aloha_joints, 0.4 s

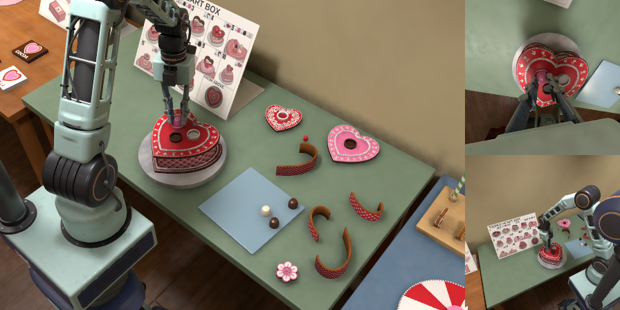R joints -17 26 4 113 -4 49 -5, 410 140 124, -12 -6 -99, 48 -88 0, 24. Torso joints 417. Base. Camera -253 -627 1074, 51 44 -74, 65 -76 -1
[-0.299, 0.445, 0.077, 1.980, -0.062, 0.852, -0.084, 0.17, 0.417, 0.000, 0.000, 0.000]

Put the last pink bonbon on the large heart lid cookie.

[-0.300, 0.458, 0.076, 1.983, -0.064, 0.835, -0.083, 0.17, 0.417, 0.000, 0.000, 0.000]
